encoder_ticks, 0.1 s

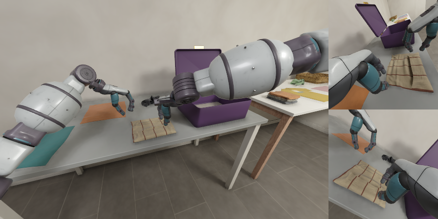R joints -14 132 49 121 57 -53 84, 767 -166 890, 15 1 -99, 99 5 15, 28, tips 22 34 153, 29 82 154, 6 83 154. L joints 107 23 -43 76 82 -80 -14, 894 15 904, -11 -20 -97, -52 84 -11, 28, tips 21 -34 153, 29 -82 154, 6 -83 155. Torso joints 240. Base. Head -16 28. Camera 278 -25 1215, 85 -24 -47, -28 -96 0
1893,3555,2609,3427,2701,1448,3003,28,22,34,153,29,82,154,6,83,154,3264,2310,1554,2908,2986,1132,1883,28,21,-34,153,29,-82,154,6,-83,155,240,0,0,2048,1865,2364

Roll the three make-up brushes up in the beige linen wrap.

1881,3540,2613,3476,2603,1426,3074,28,22,33,153,29,82,154,6,83,154,3262,2296,1573,2860,3030,1127,1760,28,21,-34,153,30,-82,154,6,-82,154,240,0,0,2048,1865,2364
